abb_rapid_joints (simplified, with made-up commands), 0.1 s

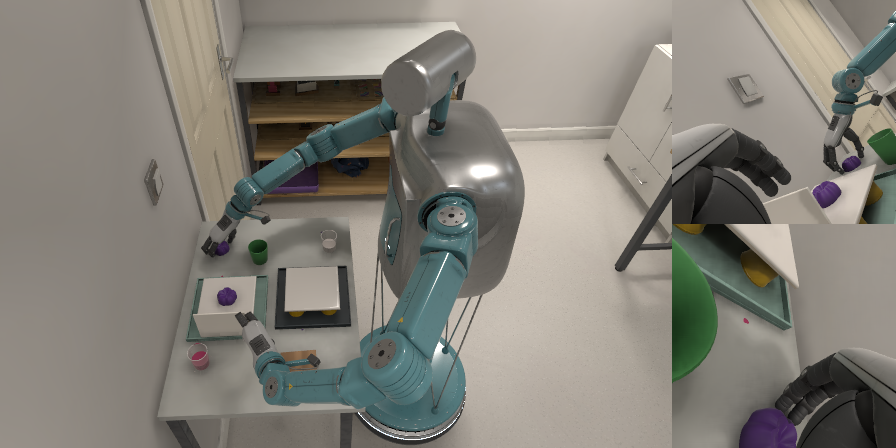R joints 58 21 -68 61 42 -40 -7, 631 -144 17, 24 -24 -94, 70 71 0, 57, tips 15 11 124, 21 83 126, 4 82 126. L joints 82 65 -119 87 25 40 54, 480 251 126, 22 -60 -77, -51 61 -61, 67, tips 15 -6 124, 21 -88 125, 4 -88 125. Torso joints 378. Base. Camera 311 892 1118, -3 -71 -70, -100 5 -1
T_ROB_R: MoveAbsJ [57.8,20.8,-68.2,60.6,41.5,-40.1,-7.3], v10, fine, tool0;
T_ROB_R: g_MoveTo 56.9;
T_ROB_R: Set_thumb [15.2,10.9,124.4];
T_ROB_R: Set_index [21.2,83.3,125.5];
T_ROB_R: Set_middle [3.8,82.3,125.8];
T_ROB_L: MoveAbsJ [81.9,64.5,-118.6,86.6,25.3,40.2,53.6], v10, fine, tool0;
T_ROB_L: g_MoveTo 67.4;
T_ROB_L: Set_thumb [14.9,-5.5,124.1];
T_ROB_L: Set_index [21.2,-87.7,125.2];
T_ROB_L: Set_middle [3.6,-88.2,125.5];
Set_torso [377.8];
Set_base [0.0,0.0,0.0];

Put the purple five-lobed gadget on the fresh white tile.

T_ROB_R: MoveAbsJ [57.8,20.9,-68.1,60.6,41.5,-40.2,-7.3], v10, fine, tool0;
T_ROB_R: g_MoveTo 48.9;
T_ROB_R: Set_thumb [15.2,14.9,124.4];
T_ROB_R: Set_index [21.2,78.3,125.5];
T_ROB_R: Set_middle [3.8,76.8,125.8];
T_ROB_L: MoveAbsJ [81.0,63.6,-117.9,84.8,26.8,39.7,54.2], v80, fine, tool0;
T_ROB_L: g_MoveTo 67.9;
T_ROB_L: Set_thumb [14.9,-6.0,124.0];
T_ROB_L: Set_index [21.2,-87.9,125.2];
T_ROB_L: Set_middle [3.6,-87.9,125.5];
Set_base [-0.1,0.1,0.0];
